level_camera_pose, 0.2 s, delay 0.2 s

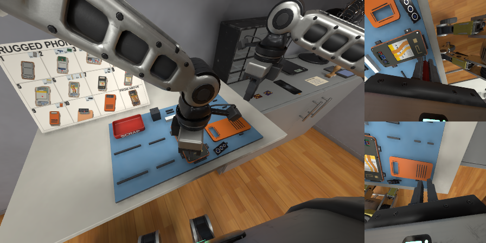R 223 265 360, 0 100 0, 71 0 71, 11. L 22 323 190, 0 100 0, -14 0 -99, 12. Base. Head -15 47. Camera 405, 0 74 68, 100 0 0
R556566340500600500571500571011 L506581297500600500486500401012 B500500500 E500500

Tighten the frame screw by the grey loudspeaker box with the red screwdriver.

L505582298500600500442500419000 E499500
